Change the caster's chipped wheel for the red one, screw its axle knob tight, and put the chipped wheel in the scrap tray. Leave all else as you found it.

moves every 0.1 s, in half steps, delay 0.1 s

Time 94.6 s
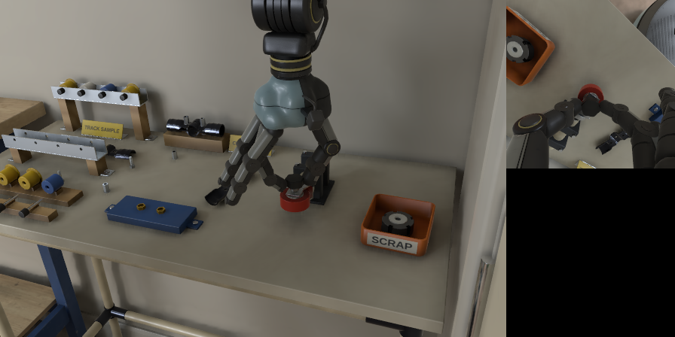C529 R515603427500600500401500486025t500475675i530608669m500523677r470608670e470461350

R500498500500600500500i500492505r500498501
R500498500500602500500
R500498500500604500500
R500498500500604500500i500498501r500497502
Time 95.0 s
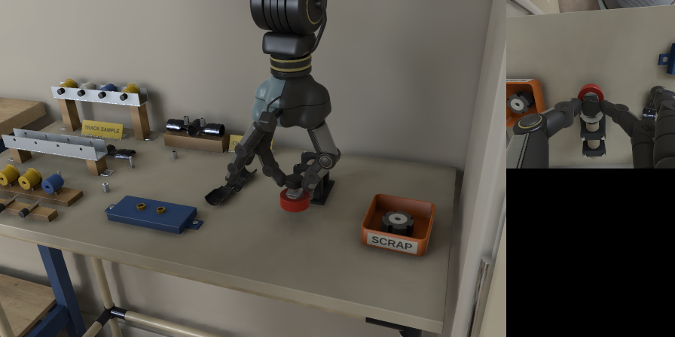C529 R515603427500600500417500556025t500475675i530600674m500523677r470606671e464457358

R500498500500604500500
R500498500500604500500
R500498500500604500500
R500498500500604500500i500499500m500479492r500501499
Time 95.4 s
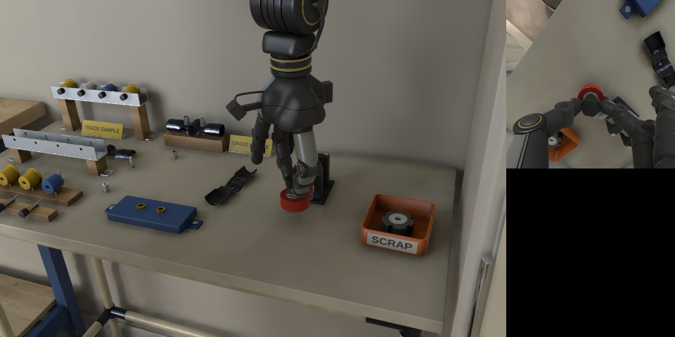C529 R515603427500600500477500597025t500475675i530599675m500523677r470603673e458454366

R500498500500604500500
R500498500500604500500i500498500r500500499
R500498500500606498500i500497501r500498501
R500498500500606498500r500496502
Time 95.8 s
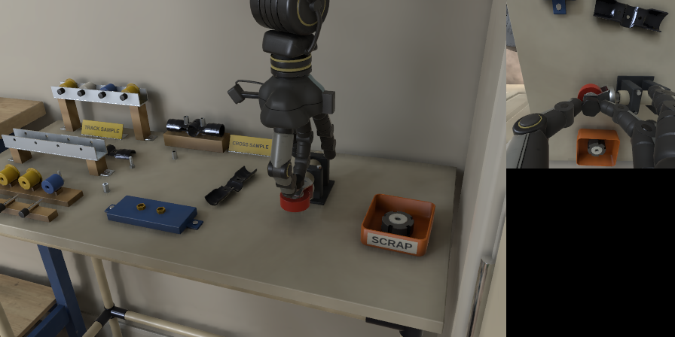C529 R515603427500600500550500587025t500475675i530597675m500523677r470603673e452453374

R500498500500604500500r500495503
R500498500500604500500
R500498498500604500500
R500498498500604500500
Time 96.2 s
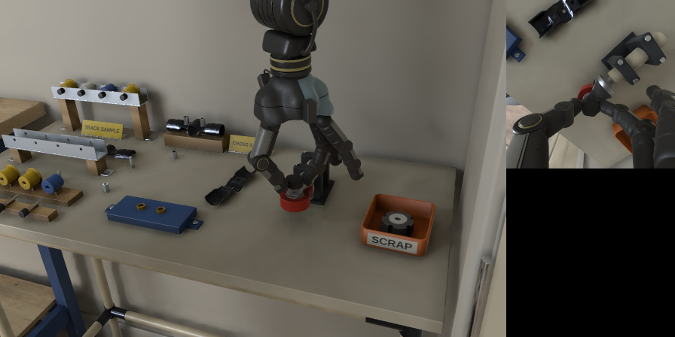C529 R515603428500600500596500529025t500475675i530595676m500523677r470598675e447452382

R500498498500604500500
R500498500500604500500e478502535
R500498500500604500500
R500498498500606500500
